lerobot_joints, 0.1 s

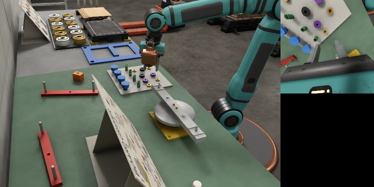R joints 18 -14 118 1 77 -76, 483 -132 114, 0 1 -100, -85 53 0, 46. Base. Camera 941 796 632, -34 -77 -54, -92 38 4
{"j1.pos": 17.8, "j2.pos": -14.4, "j3.pos": 117.5, "j4.pos": 0.8, "j5.pos": 76.8, "j6.pos": -75.8, "grip.pos": 42, "forward.pos": 0.0, "left.pos": 0.0, "turn_left.pos": 0.0}

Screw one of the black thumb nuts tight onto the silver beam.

{"j1.pos": 25.9, "j2.pos": -12.0, "j3.pos": 116.3, "j4.pos": -0.3, "j5.pos": 75.5, "j6.pos": -75.5, "grip.pos": 39, "forward.pos": -0.1, "left.pos": -0.1, "turn_left.pos": 0.0}
